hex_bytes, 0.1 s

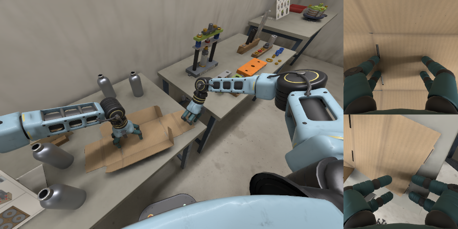R 93 569 390, -24 92 -30, 61 38 69, 32, tips 19 -22 109, 19 26 110, -19 23 109, -19 -23 109. L -207 558 289, 0 100 1, 91 0 42, 86, tips 18 50 132, 19 -51 131, -19 -52 131, -19 52 131. Base. Camera 574, 0 79 62, 100 0 0

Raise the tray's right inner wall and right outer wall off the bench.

8037F57E484E8CA787BC08008008008007E77FC800800800800800800800800800800800800387800800800800800800800800800800800800800800800
